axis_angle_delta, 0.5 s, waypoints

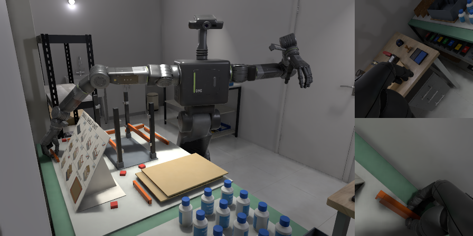R -2 -824 30, -9 17 -98, 43 -88 -19, 6, tips 15 38 124, 24 59 125, 6 59 125, -9 40 59, -20 37 55. L 297 369 407, 0 0 -100, -100 0 0, 96, tips 15 12 123, 21 -106 124, 4 -106 125, -13 -107 122, -28 -104 102. Base. Camera 1285 -469 598, -93 23 -30, 24 97 0

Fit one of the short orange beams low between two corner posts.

right position: -0.4 -0.3 5.9; rotation: -0.48 -0.14 -0.87 5.8; gripper: 0.0; thumb: 0.2 1.9 -0.7; index: -0.2 -1.0 -0.4; middle: 0.0 -1.0 -0.4; ring: 0.0 0.0 0.0; little: 0.1 0.0 0.0
left position: 0.0 0.0 0.0
base: 0.0 0.0 0.0
